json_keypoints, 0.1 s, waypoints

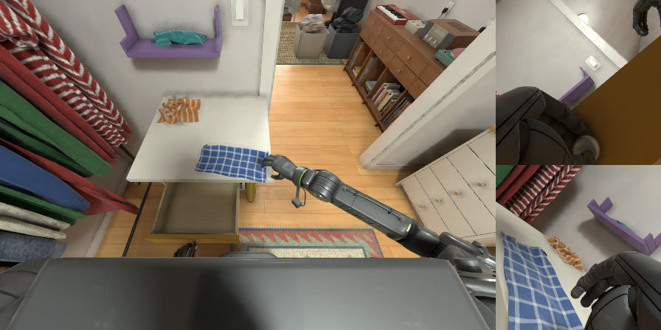R 430 -76 891, 36 39 -85, 57 63 53, 41, tips 13 12 105, 18 66 105, 3 66 105, -10 66 102, -23 68 92. L 185 199 743, 87 -10 -49, -49 5 -87, 12, tips 14 -32 102, 18 -58 106, 3 -56 106, -10 -49 102, -23 -51 92. Base. Head 0 57. Camera 121 0 1415, 54 0 -84, 0 -100 0
{"right": {"points": [387.6, -123.2, 993.2, 413.1, -95.2, 875.4, 447.7, -57.1, 907.6], "thumb": [12.7, 12.4, 104.7], "index": [17.8, 65.7, 105.3], "middle": [3.0, 65.6, 105.1], "ring": [-10.4, 66.1, 102.3], "little": [-23.1, 67.5, 91.8]}, "left": {"points": [80.9, 210.9, 801.6, 177.2, 200.3, 729.0, 192.7, 198.7, 756.9], "thumb": [13.5, -32.3, 102.2], "index": [18.4, -57.9, 106.4], "middle": [2.8, -55.8, 106.1], "ring": [-10.4, -48.8, 101.8], "little": [-23.3, -50.6, 91.9]}, "base": [0.0, 0.0, 0.000], "head": [0.001, 1.000]}

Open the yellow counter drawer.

{"right": {"points": [387.7, -122.6, 993.6, 413.1, -94.8, 875.7, 447.9, -56.4, 908.1], "thumb": [12.6, 12.6, 104.7], "little": [-23.1, 67.5, 91.7]}, "left": {"points": [70.6, 211.2, 801.4, 170.1, 200.2, 734.5, 179.8, 199.1, 752.0], "thumb": [15.6, -44.8, 97.2], "index": [17.2, -43.8, 102.3], "middle": [3.6, -48.8, 103.0], "ring": [-10.4, -49.7, 101.8], "little": [-23.1, -51.3, 91.9]}, "head": [0.005, 0.989]}
